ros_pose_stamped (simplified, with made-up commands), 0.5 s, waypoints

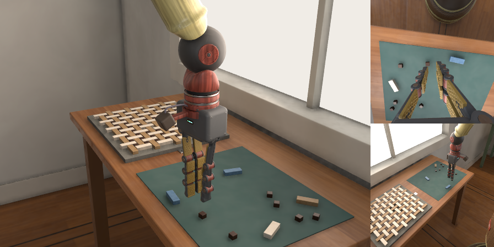R 494 -309 59, 1 1 -100, 17 99 1, 21. Camera -22 -734 469, 69 62 -38, 67 -74 0
pose: {position: {x: 0.4943, y: -0.3088, z: 0.0594}, orientation: {x: 0.086, y: 0.996, z: 0.004, w: 0.003}}
gripper: {position: 0.0208}

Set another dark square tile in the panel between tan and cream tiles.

pose: {position: {x: 0.4879, y: -0.3228, z: 0.0394}, orientation: {x: 0.084, y: 0.996, z: 0.000, w: 0.000}}
